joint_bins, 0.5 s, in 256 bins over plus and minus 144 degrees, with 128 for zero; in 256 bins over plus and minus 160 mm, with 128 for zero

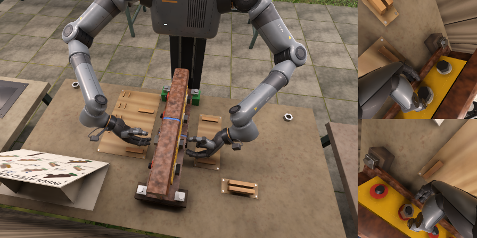R joints 33 55 -45 94 112 -59 107, 548 -94 116, -3 100 0, 1 0 -100, 55, tips 16 12 123, 27 81 125, 6 85 124, -13 40 67. L joints 24 54 -41 101 101 -45 98, 555 90 114, 0 -100 -1, -34 -1 94, 57, tips 17 -13 123, 27 -80 125, 6 -93 124, -13 -40 67. Torso joints 696. Base. Camera 840 88 795, -51 -8 -86, -15 99 0

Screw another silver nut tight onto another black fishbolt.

118 136 137 133 132 128 96 143 128 128 128 128 128 128 128 128 128 128 128 128 138 124 126 114 138 108 141 134 128 128 128 128 128 128 128 136 128 128 128 128 127 128 128 128
